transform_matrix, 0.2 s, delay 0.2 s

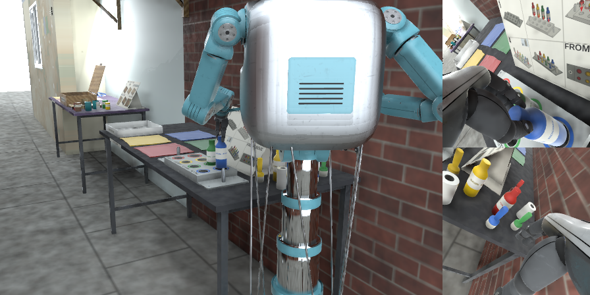R 251 -241 178, 0 0 -100, 98 18 0, 96, tips 15 -12 123, 21 106 124, 4 106 125. L 524 240 174, 0 0 -100, -98 -18 0, 19, tips 16 -29 124, 22 -62 125, 4 -64 125. Base. Camera -1239 293 532, 97 -3 -22, -3 -100 0
right matrix: -0.175 0.984 -0.001 0.251 0.984 0.175 -0.004 -0.241 -0.004 -0.001 -1.000 0.178; gripper: 0.096; thumb: 0.015 -0.012 0.123; index: 0.021 0.106 0.124; middle: 0.004 0.106 0.125
left matrix: 0.180 -0.984 0.002 0.524 -0.984 -0.180 0.004 0.240 -0.004 -0.003 -1.000 0.174; gripper: 0.019; thumb: 0.016 -0.029 0.124; index: 0.022 -0.062 0.125; middle: 0.004 -0.064 0.125
base: 0.000 0.000 0.000

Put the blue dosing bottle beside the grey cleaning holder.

right matrix: -0.175 0.984 0.000 0.250 0.984 0.175 -0.004 -0.241 -0.004 -0.001 -1.000 0.178
left matrix: 0.180 -0.984 0.002 0.524 -0.984 -0.180 0.005 0.240 -0.004 -0.003 -1.000 0.165; gripper: 0.004; thumb: 0.017 -0.049 0.118; index: 0.021 -0.051 0.122; middle: 0.005 -0.057 0.123
